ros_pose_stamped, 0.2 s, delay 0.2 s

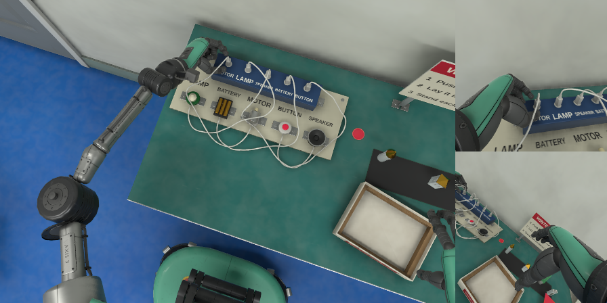R 437 -313 295, 34 6 -94, 93 16 34, 96, tips 15 -12 123, 21 106 124, 4 106 125, -13 107 122, -28 104 102. L 763 201 70, 25 -63 -74, -97 -16 -19, 15, tips 15 -25 124, 15 -68 125, 6 -43 73, -10 -40 63, -21 -40 58. Base. Camera 366 48 994, 17 7 -98, 31 -95 -1
right_pose: {position: {x: 0.4373, y: -0.3125, z: 0.2952}, orientation: {x: 0.633, y: 0.754, z: 0.133, w: 0.112}}
right_gripper: {position: 0.0960}
right_thumb: {thumb_x: 0.0149, thumb_y: -0.0121, thumb_z: 0.1231}
right_index: {index_x: 0.0211, index_y: 0.1057, index_z: 0.1242}
right_middle: {middle_x: 0.0040, middle_y: 0.1063, middle_z: 0.1253}
right_ring: {ring_x: -0.0125, ring_y: 0.1067, ring_z: 0.1216}
right_little: {little_x: -0.0281, little_y: 0.1044, little_z: 0.1022}
left_pose: {position: {x: 0.7631, y: 0.2006, z: 0.0702}, orientation: {x: 0.690, y: -0.626, z: 0.326, w: 0.161}}
left_gripper: {position: 0.0153}
left_thumb: {thumb_x: 0.0150, thumb_y: -0.0251, thumb_z: 0.1242}
left_index: {index_x: 0.0151, index_y: -0.0680, index_z: 0.1251}
left_middle: {middle_x: 0.0063, middle_y: -0.0428, middle_z: 0.0729}
left_ring: {ring_x: -0.0096, ring_y: -0.0405, ring_z: 0.0633}
left_little: {little_x: -0.0214, little_y: -0.0396, little_z: 0.0577}
base: {forward: 0.0000, left: 0.0000, turn_left: 0.000}

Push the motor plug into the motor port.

right_pose: {position: {x: 0.4373, y: -0.3127, z: 0.2949}, orientation: {x: 0.633, y: 0.754, z: 0.133, w: 0.112}}
right_index: {index_x: 0.0211, index_y: 0.1056, index_z: 0.1243}
right_ring: {ring_x: -0.0126, ring_y: 0.1067, ring_z: 0.1216}
left_pose: {position: {x: 0.7426, y: 0.2241, z: 0.1244}, orientation: {x: 0.690, y: -0.627, z: 0.325, w: 0.161}}
left_gripper: {position: 0.0147}
left_thumb: {thumb_x: 0.0150, thumb_y: -0.0256, thumb_z: 0.1242}
left_index: {index_x: 0.0150, index_y: -0.0674, index_z: 0.1251}
left_middle: {middle_x: 0.0063, middle_y: -0.0440, middle_z: 0.0742}
left_ring: {ring_x: -0.0096, ring_y: -0.0405, ring_z: 0.0658}
left_little: {little_x: -0.0214, little_y: -0.0396, little_z: 0.0588}
base: {forward: 0.0000, left: -0.0002, turn_left: 0.000}
